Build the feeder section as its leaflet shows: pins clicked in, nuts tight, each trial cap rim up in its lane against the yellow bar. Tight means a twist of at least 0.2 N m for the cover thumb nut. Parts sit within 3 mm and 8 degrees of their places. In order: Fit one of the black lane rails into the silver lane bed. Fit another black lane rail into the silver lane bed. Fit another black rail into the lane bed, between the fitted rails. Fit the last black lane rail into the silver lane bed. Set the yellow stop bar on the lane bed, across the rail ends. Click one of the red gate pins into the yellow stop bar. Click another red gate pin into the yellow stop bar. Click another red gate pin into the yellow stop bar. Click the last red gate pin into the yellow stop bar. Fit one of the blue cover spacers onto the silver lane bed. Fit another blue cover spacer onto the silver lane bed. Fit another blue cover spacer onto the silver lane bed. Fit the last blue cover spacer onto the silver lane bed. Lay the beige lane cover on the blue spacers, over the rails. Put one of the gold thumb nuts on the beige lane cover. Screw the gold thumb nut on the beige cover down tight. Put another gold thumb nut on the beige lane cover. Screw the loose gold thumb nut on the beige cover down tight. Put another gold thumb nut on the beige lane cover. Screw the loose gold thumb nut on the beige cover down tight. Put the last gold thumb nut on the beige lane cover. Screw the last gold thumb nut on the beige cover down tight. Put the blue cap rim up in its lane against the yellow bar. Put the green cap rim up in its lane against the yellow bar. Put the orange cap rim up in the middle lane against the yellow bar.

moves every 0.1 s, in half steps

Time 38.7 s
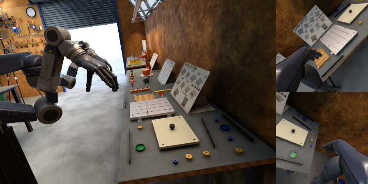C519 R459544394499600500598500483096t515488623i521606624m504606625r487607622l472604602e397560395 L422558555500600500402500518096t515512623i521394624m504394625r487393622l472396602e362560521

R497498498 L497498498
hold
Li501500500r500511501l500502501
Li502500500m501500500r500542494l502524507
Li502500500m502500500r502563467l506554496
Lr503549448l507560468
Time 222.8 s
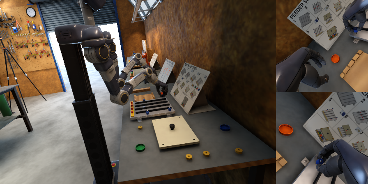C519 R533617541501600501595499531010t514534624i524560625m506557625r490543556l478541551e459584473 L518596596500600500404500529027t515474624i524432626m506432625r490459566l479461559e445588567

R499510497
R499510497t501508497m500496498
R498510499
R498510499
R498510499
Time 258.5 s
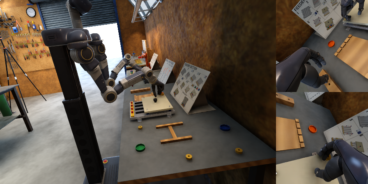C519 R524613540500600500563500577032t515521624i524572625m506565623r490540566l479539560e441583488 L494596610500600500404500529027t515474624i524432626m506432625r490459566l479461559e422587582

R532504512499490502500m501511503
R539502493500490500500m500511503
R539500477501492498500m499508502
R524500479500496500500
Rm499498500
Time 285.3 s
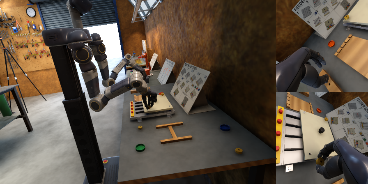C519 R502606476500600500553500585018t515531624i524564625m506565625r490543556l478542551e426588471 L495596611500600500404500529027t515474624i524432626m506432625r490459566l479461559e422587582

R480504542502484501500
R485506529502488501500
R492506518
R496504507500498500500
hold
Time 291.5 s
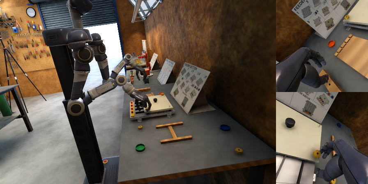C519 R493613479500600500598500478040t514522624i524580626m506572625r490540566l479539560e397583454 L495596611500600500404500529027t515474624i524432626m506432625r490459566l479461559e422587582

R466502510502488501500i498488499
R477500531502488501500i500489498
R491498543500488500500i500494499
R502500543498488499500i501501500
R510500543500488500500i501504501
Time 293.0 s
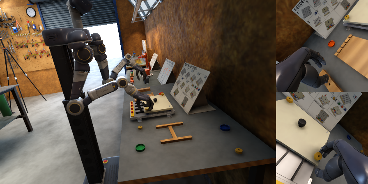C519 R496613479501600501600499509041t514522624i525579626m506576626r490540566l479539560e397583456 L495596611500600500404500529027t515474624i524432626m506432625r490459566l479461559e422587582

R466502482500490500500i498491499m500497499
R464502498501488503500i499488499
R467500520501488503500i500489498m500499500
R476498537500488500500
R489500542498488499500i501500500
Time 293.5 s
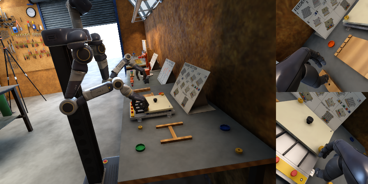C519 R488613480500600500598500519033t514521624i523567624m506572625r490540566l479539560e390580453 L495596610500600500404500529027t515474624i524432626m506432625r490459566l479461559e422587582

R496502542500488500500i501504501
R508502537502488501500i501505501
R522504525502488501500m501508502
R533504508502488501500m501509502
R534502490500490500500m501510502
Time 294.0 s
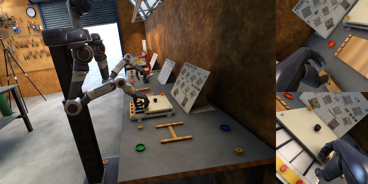C519 R492613488500600501596499530034t515522624i524572625m507570624r490540566l479539560e396583454 L495596611500600500404500529027t515474624i524432626m506432625r490459566l479461559e422587582

R527500474500490500500m500507502
R521500461500490500500
R514500457500490500500
R510500459500490500500m499498500
R498500460498490499500m500496499
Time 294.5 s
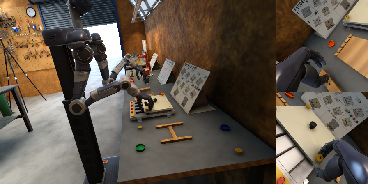C519 R498613480500600501592499539040t515522624i525577626m507577626r490540566l479539560e401585459 L495596611500600500404500529027t515474624i524432626m506432625r490459566l479461559e422587582

R486502464500490500500i498494500m500496499
R474502473499490502500i498492499m500497499
R464502486499490502500i499489499
R461500507500488500500i500489499
R465500528500488500500i501493499
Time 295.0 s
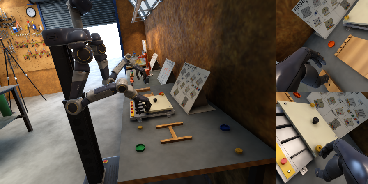C519 R492614475500600501588499548035t514521624i523569625m506573625r490540566l479539560e396583458 L495596610500600500404500529027t515474624i524432626m506432625r490459566l479461559e422587582

R474500536500488500500i501500500
R484500539502488501500i500504500
R497502540501488503500
R514502531499488502500m501507502
R528504519500488500500m501509503
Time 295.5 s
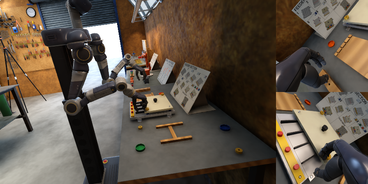C519 R489613484500600500582500557032t515522624i523572625m506566623r490540566l479539560e396583456 L495596610500600500404500529027t515474624i524432626m506432625r490459566l479461559e422587582

R535504504500488500500m501510503
R534502485500490500500m500510503
R531500472500492500500
R516500477
R503498490500498500500m499497499
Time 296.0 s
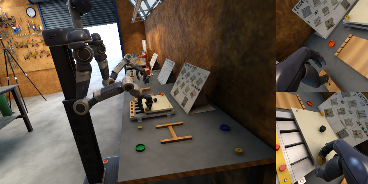C519 R497614482500600501577500564039t515522624i524573625m507578627r490540566l479539560e406586462 L495597611500600500404499529027t515474624i524432626m506432625r490459566l479461559e422587582

Ri500499500m499495499
hold
R500500496i500497500m500496499
R509500484500496500500m500496499
R516500470500492500500m500496499
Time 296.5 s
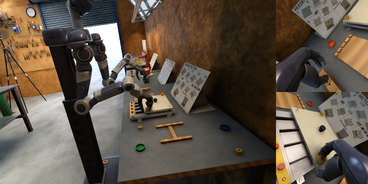C519 R498613481500600501576500566038t515522624i525575626m506574626r490540566l479539560e408587463 L495596611500600500404500529027t515474624i524432626m506432625r490459566l479461559e422587582

R511500462500490500500i499496500m500497499
R498502460500490500500i498492500m500499500
R483502467500490500500i498490499m500501500
R470502476499490502500i499488498
R460500497500488500500i500492498
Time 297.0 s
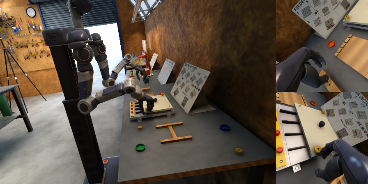C519 R497614473500600501569499572034t515522624i523570625m506572625r490540566l479539560e410587465 L495596610500600500404500529027t515474624i524432626m506432625r490459566l479461559e422587582

R459498515500488500500
R466498526500488500500i500501500
R473502533500488500500i501504501
R485504538501488503500i501505501
R502504536501488503500m502507503
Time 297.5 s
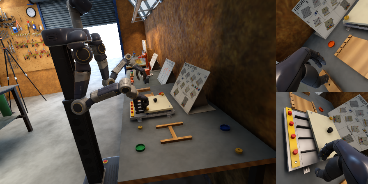C519 R490613478501600501562499578031t515522624i524571625m505565622r490540566l479539560e403586462 L495596610500600500404500529027t515474624i524432626m506432625r490459566l479461559e422587582

R518504529499486502500m502510504
R532504517499488502500m501512504
R540504503500490500500m501516505
R547504491501492498500m501522506
R550504497499496497500m501527507
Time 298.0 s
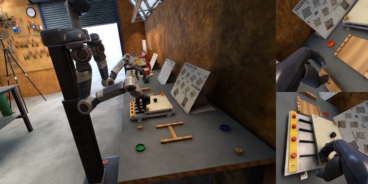C519 R492613482499600501551499586029t515522624i524572625m508558621r490540566l479539560e413588466 L493596611500600500404500529027t515474624i524432626m506432625r490459566l479461559e422587582

R552506510t500504500i500496500m499510507
R551506512t500505500i500495500m498505505
R547506502t500505500i500495500m499505506
Rt500505500i500495500m500506507
Rt500504500i500495500m500507507
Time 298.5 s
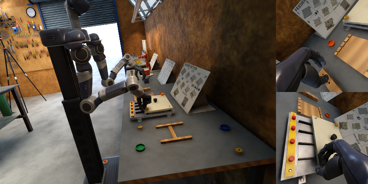C519 R494613485498600501550500587013t515527624i524566625m506545618r490540566l479539560e416588467 L493596611500600500404500529027t515474624i524432626m506432625r490459566l479461559e422587582

R543504486t500505500i500495500m501506507
Rt500505500i500495500m501507507
Rt500505500i500495500
Rt500505500i500495500
Rt500506500i500494500
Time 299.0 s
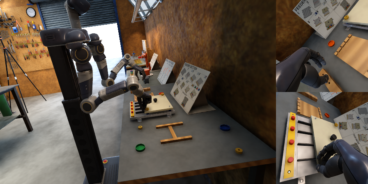C519 R494613486498600501550501586002t515533625i524558626m505541619r490540566l479539560e416588467 L493596611500600500404500529027t515474624i524432626m506432625r490459566l479461559e422587582

Rt500507500i499494500
Rt500508499i499494500
Rt500509499
Rt500508498i500497499m501508505r500500499l500500499
R541506485499506495500t499509498i500497499m501507505r500500497l500500498
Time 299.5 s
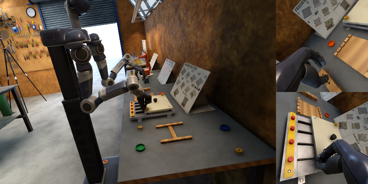C519 R494613485498600501550501586000t516538626i523550626m505541619r490540566l479539559e416588467 L493596611500600500404500529027t515474624i524432626m506432625r490459566l479461559e422587582

R541506485501516494500m501508505l501500498
R536504491502524497500t499506498r500500498l501501498
R516504500501528498500t499512496i499497499m501507507r500501498
R516504500500530496500t500524490i497492496m501503504r500501498l500501498
R516506500499530497500t502534483i495487493m500498501r500500497l500500498
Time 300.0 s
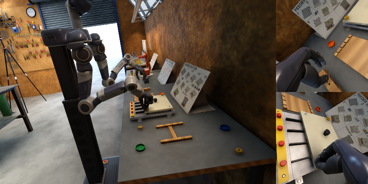C519 R497613484500600501567500575000t518538625i524548625m504536617r490541562l479540556e412588464 L494596611500600500404500529027t515474624i524432626m506432625r490459566l479461559e422587582

R517506498501530498500r500500497l500500498
R517504498501532498500i496491495l500501498
R519502500501534498500i496494497r500501497l500501498
R519502500502536497500l500501498
R519500500500536496500l500501498
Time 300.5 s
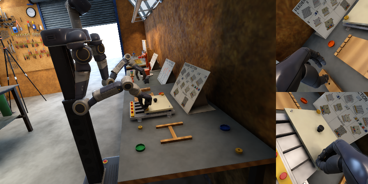C519 R497614484499600501585501552000t518543624i523545623m505533616r490541558l478541553e405586460 L494596611500600500404500529027t515474624i524432626m506432625r490459566l479461559e422587582

R518500497499538497500t501529485i496492496r499501498l500501498e490496482
R519500495499538497500
R521500492500538496500i498490495
R521500484500538496500r500501499
R518500485499536497500
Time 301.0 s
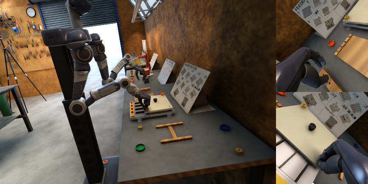C519 R497614485499600501598501522000t516542624i522544623m504533616r490542556l478542551e402585456 L494596611500600500404500529027t515474624i524432626m506432625r490459566l479461559e422587582

R519500488499534497500i497491496r500501500
R518500490499534497500i496492496
R518500490499536497500t502530485
R519500488499534497500i498491495
R518500485498532499500
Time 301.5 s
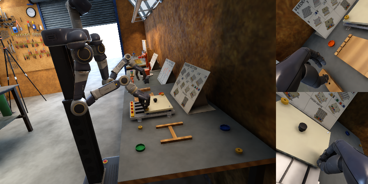C519 R497614486499600501600501492000t514542624i520544623m504532616r490543556l478542551e403585456 L494596611500600500404500529027t515474624i524432626m506432625r490459566l479461559e422587582

R517500482498530499500
R517500482499528497500
R517500482499520497500
hold
R516500481
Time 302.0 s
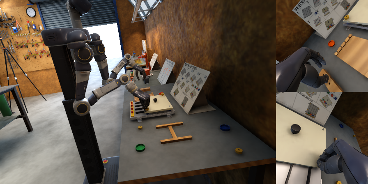C519 R498614486499600502597501475000t514542624i520544623m504532615r490543556l478542551e405586457 L494596611500600500404500529027t515474624i524432626m506432625r490459566l479461559e422587582

hold
R516498481
R516490481
R516482481
R516476481t503519491i500498498m501511505r500499502l500499501
R516472481t502508497i501503501m502516508r500499504l501498505
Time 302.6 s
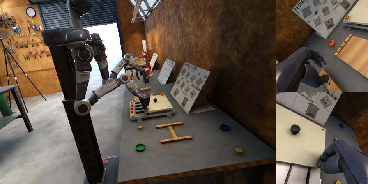C519 R498612486498600502597502475000t514542624i521544623m504532615r490543556l478542551e406586458 L495596611500600500404500529027t515474624i524432626m506432625r490459566l479461559e422587582

Rt501490500i503514502m502529510r500497507l501497506
R503496495t501476502i502520502m502531508r500498507l501498506
Rt500473503i501521501m502535509
Ri500515500
Rr500500502l500500501
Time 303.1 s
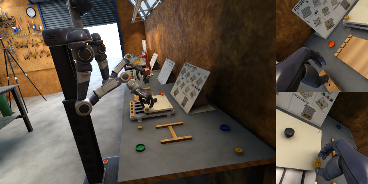C519 R500610483500600501596500474033t515523624i523571626m507571625r490540565l479539559e407586458 L495596610500600500404500529027t515474624i524432626m506432625r490459566l479461559e422587582

hold
Rr500500501
hold
hold
hold
hold
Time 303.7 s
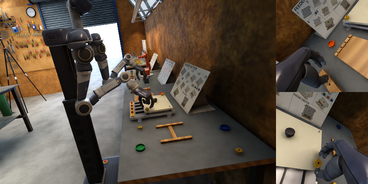C519 R500610484500600501596500474038t515520625i523573625m507573625r490540566l479539559e407586458 L495596611500600500404500529027t515474624i524432626m506432625r490459566l479461559e422587582

R498498499498486499500
R498498499498470499500
R499500497500464500500
R499500497500464500500
R499498497501464498500
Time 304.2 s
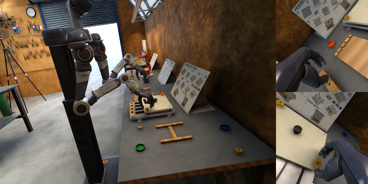C519 R500610483500600500600500498038t515520625i523573625m507573625r490540566l479539559e405586458 L495596611500600500404500529027t515474624i524432626m506432625r490459566l479461559e422587582

R498498499501464498500
R498500499500464500500
R498500499500466500500
R498498499500466500500
R497500498500464500500t500502500
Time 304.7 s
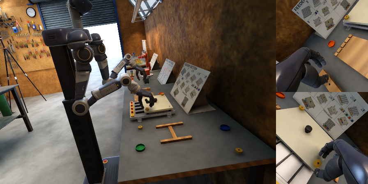C519 R500610483500600500595500531038t515520625i523573625m507573625r490540566l479539559e405586460 L495596611500600500404500529027t515474624i524432626m506432625r490459566l479461559e422587582

R498506496500462500500t500501500i500499500
R499510497500462500500
R498512499500462500500
R498514499500462500500
R498512499500462500500
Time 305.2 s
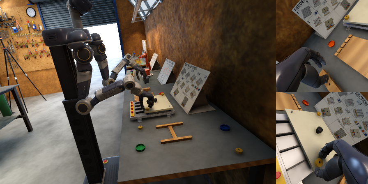C519 R500612483500600501578500563036t515521625i523573625m507573625r490540566l479539559e409587463 L495596611500600500404500529027t515474624i524432626m506432625r490459566l479461559e422587582

R498510499500464500500
R498506499501478498500
hold
hold
Rt500505500i500496500m499496500
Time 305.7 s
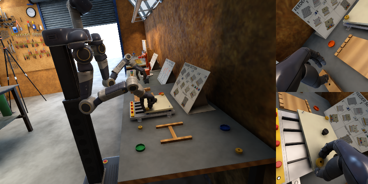C519 R500614483501600501566499575036t515521625i523573625m507573625r490540566l479539559e413588465 L495596611500600500404500529027t515474624i524432626m506432625r490459566l479461559e422587582

Rm499495500
Rt500505500i500496500m500495500
Rt500505500i500496500m500495500
Rt500505500i500496500m500495500
Rt500505500i500495500m500495500
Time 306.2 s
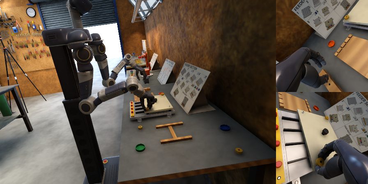C519 R500614483500600501566499575022t515528625i523566625m506565625r490540566l479539559e413588465 L495596611500600500404500529027t515474624i524432626m506432625r490459566l479461559e422587582

Rt500500499i500495500m500495500
Ri501500500m500495500
Rt501513497i499496499m500496498r500500499
Rt503526492i498491497m500492496r500500497l501501498
Rt503526491i498490496m500492495
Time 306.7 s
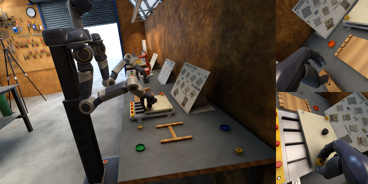C519 R500614483500600501566499575017t515530624i523563625m506562625r490540565l479539559e412588465 L495596611500600500404500529027t515474624i524432626m506432625r490459566l479461559e422587582

R497500501500500500500i499489496m499491495r500500497l501500497
R499500502500502500500t503523492r500500497l500500498
R499498502500512500500t503524491i499488496m499489495r500500497l500500498
R499498502500522500500t503527489i498487495m500489495r500500497l500500498
R499498502500526500500t504530488i497485495m500487495r500500497l500501498
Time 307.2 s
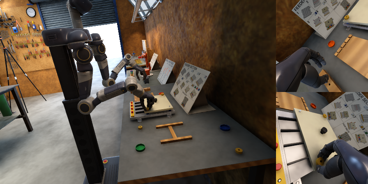C519 R500614483500600501572500569016t513531624i524563625m506561624r490540560l479539555e410587464 L495596610500600500404500529027t515474624i524432626m506432625r490459566l479461559e422587582

R499498502500528500500l500501498
R499498502501528498500t507530487m499487494r500501498l500501498
R500498500501528498500r500501498l500501498
R500498500500530500500
R500498500500534500500
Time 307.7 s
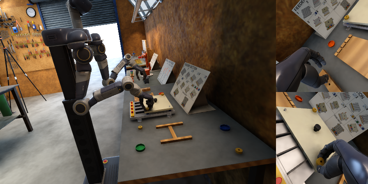C519 R499614483500600501588500548016t512532624i523562625m505562625r490541557l478541552e405586461 L495596610500600500404500529027t515474624i524432626m506432625r490459566l479461559e422587582

R499498502500534500500t508530488r500501499l500501499
R499498502500534500500
R500498500501532498500
R500498500501530498500t509530487r499502499
R500498500500530500500
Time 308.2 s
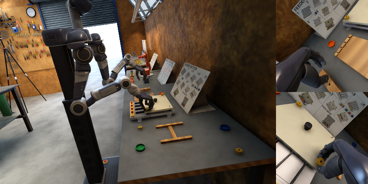C519 R499614483500600501598500519016t512531624i523562625m505561625r490542556l478542551e402585458 L495596610500600500404500529027t515474624i524432626m506432625r490459566l479461559e422587582

R500498500500528500500
R500498500500530500500
R500498500500530500500
R500498500498520499500
hold
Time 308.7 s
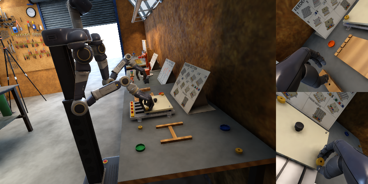C519 R499614483500600501600500495016t512531624i523562625m505562625r490543555l478542551e402585458 L495596611500600500404500529027t515474624i524432626m506432625r490459566l479461559e422587582

Rt510531487
hold
Rt508524492i498490497m500490496
Rt503508498i499496499m500496499
Rt500499500i500501500m500501500
R500498500t500498500i500502500m500502500
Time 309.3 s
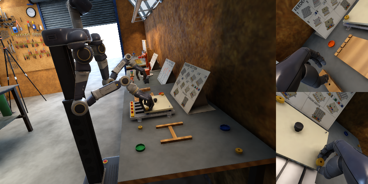C519 R500614483500600500600500494018t511529624i523563625m506562625r490543555l478542551e403585458 L495596611500600500404500529027t515474624i524432626m506432625r490459566l479461559e422587582

Rt500498500i500504500m500503500
Rt501498500i500505500m500504500
Rt503491499i500509500m500509500r500498504l501498503
Rt504490499i500506500l501497505
Rt503495500r500498507l500499503
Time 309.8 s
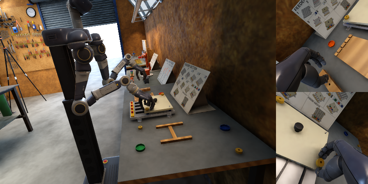C519 R500614483500600500600500494036t514520624i523572625m506571625r490541559l478540553e403585458 L495596611500600500404500529027t515474624i524432626m506432625r490459566l479461559e422587582

Ri500501500m501502500r500500504l500499505
Rr500500502
Rt500501500r500500502l501499504
Rr500500502
Rr500500502
Rr500500502
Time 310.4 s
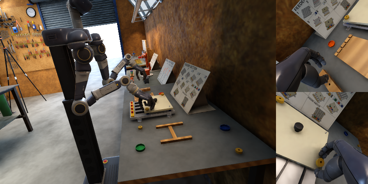C519 R500614483500600500600500494038t515520624i523573625m507573625r490541565l479539559e403585458 L495596611500600500404500529027t515474624i524432626m506432625r490459566l479461559e422587582

R498500499500498500500i500501500
R498500499500486500500t500506500i500498500m500497500l500500499
R498500499500472500500t500502500i500499500m500499500l500501500
R498498499500466500500t501508499i500496500m500496499r500500499l500500499
R497498498500466500500t500498500i501500500m500501500r500499500l501500500e500500496
